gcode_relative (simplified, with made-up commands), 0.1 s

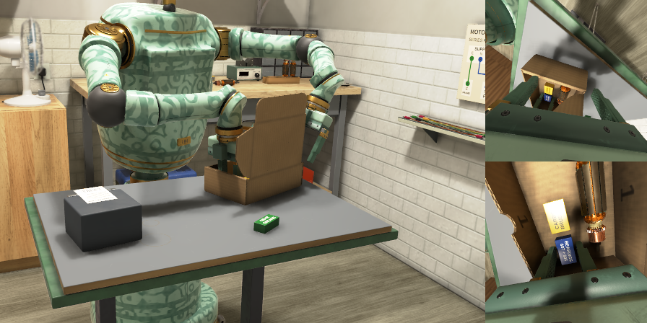R 452 -142 36, 2 7 -100, 99 -10 1, 38. L 524 44 103, -17 -41 -90, 98 -9 -15, 103. Base. Camera 1217 -1135 453, -57 78 -27, 80 60 4

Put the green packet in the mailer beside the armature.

T1 G91 G1 X0.5 Y0.1 Z18.4
